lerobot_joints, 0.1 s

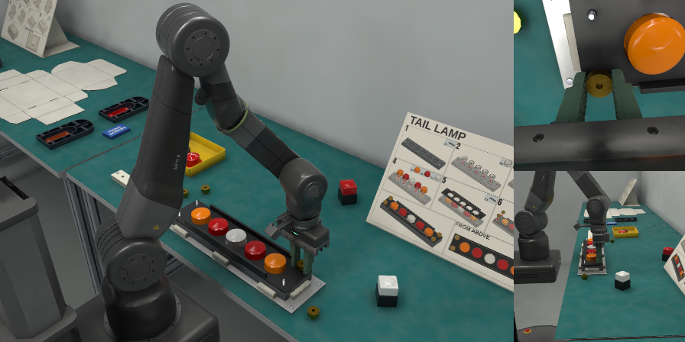R joints 21 29 112 0 39 161, 369 -186 55, 0 0 -100, 3 100 0, 24. Torso joints 410. Base. Camera -335 -735 902, 60 58 -55, 69 -73 -2
{"j1.pos": 20.6, "j2.pos": 29.2, "j3.pos": 112.0, "j4.pos": -0.1, "j5.pos": 38.6, "j6.pos": 160.9, "grip.pos": 22, "t1.pos": 410.5, "forward.pos": 0.0, "left.pos": 0.0, "turn_left.pos": 0.0}

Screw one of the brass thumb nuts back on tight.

{"j1.pos": 20.6, "j2.pos": 29.3, "j3.pos": 112.0, "j4.pos": 0.0, "j5.pos": 38.6, "j6.pos": 166.9, "grip.pos": 36, "t1.pos": 410.5, "forward.pos": 0.0, "left.pos": 0.2, "turn_left.pos": 0.0}
